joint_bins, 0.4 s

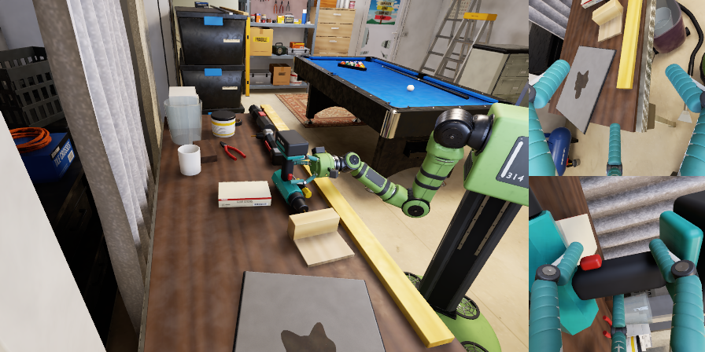R joints -8 -2 79 124 63 -42 25, 270 -628 107, 76 -65 3, 20 28 94, 77. L joints 76 30 -43 80 -61 89 -62, 495 35 280, -19 -85 -49, -92 33 -22, 102. Torso joints 632. Camera 1042 -301 581, -75 -41 -52, -51 86 5

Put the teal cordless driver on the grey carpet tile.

120 110 141 142 148 123 131 192 128 128 128 128 128 128 128 255 129
